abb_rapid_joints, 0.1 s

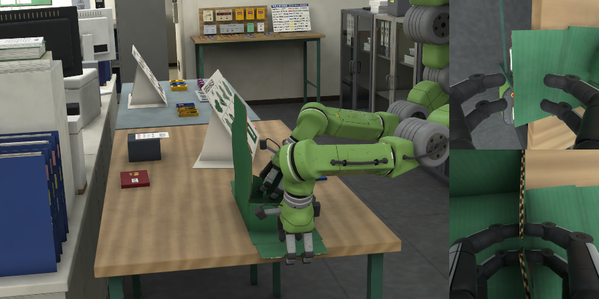R joints -17 -23 61 65 146 83 -95, 577 -95 11, 56 -1 -83, -3 -100 0, 0, tips 19 -8 130, 18 6 131, -18 6 128, -18 -6 128. L joints 21 14 47 36 154 132 -153, 560 287 11, 1 -38 -92, 3 -92 38, 43, tips 19 30 131, 18 -29 130, -18 -29 131, -18 29 131. Torso joints 667. Base. Camera 790 1611 605, -6 -96 -26, -100 8 -4
T_ROB_R: MoveAbsJ [-16.6,-23.4,61.1,64.9,145.5,82.8,-94.9], vmax, fine, tool0;
T_ROB_R: g_MoveTo 0.0;
T_ROB_R: Set_thumb [18.6,-8.0,130.1];
T_ROB_R: Set_index [18.4,5.9,131.4];
T_ROB_R: Set_middle [-18.4,6.4,127.8];
T_ROB_R: Set_ring [-18.4,-6.3,127.8];
T_ROB_L: MoveAbsJ [21.2,13.7,47.3,36.4,153.7,131.6,-153.4], vmax, fine, tool0;
T_ROB_L: g_MoveTo 43.4;
T_ROB_L: Set_thumb [18.7,30.0,130.8];
T_ROB_L: Set_index [18.4,-29.4,130.4];
T_ROB_L: Set_middle [-18.4,-29.2,130.7];
T_ROB_L: Set_ring [-18.4,29.5,130.8];
Set_torso [667.2];
Set_base [0.0,0.0,0.0];

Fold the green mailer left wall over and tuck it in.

T_ROB_R: MoveAbsJ [-16.8,-24.1,59.6,65.3,146.0,80.1,-93.5], vmax, fine, tool0;
T_ROB_R: Set_thumb [18.4,5.5,119.1];
T_ROB_R: Set_index [18.4,-17.0,112.3];
T_ROB_R: Set_middle [-18.4,-15.8,113.4];
T_ROB_R: Set_ring [-18.4,16.6,113.5];
T_ROB_L: MoveAbsJ [21.1,13.4,44.6,37.4,156.4,128.3,-151.2], vmax, fine, tool0;
T_ROB_L: Set_index [18.4,-29.7,130.3];
T_ROB_L: Set_middle [-18.4,-29.1,130.7];
T_ROB_L: Set_ring [-18.4,30.0,130.9];
